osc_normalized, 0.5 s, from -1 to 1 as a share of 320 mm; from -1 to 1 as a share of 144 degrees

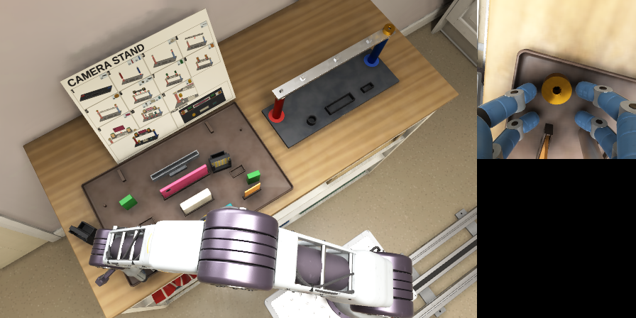R 644 445 20, 1 0 -100, 96 27 1, 41, tips 18 -29 146, 18 29 147, -18 29 147, -18 -28 147. Camera 418 272 1097, 29 -19 -94, -54 -84 0

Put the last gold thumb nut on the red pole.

[0.000, 0.000, 0.000, 0.000, 0.000, 0.000, 0.80, -0.001, 0.034, -0.008, 0.000, -0.048, -0.013, 0.000, -0.046, -0.012, 0.000, 0.047, -0.012]
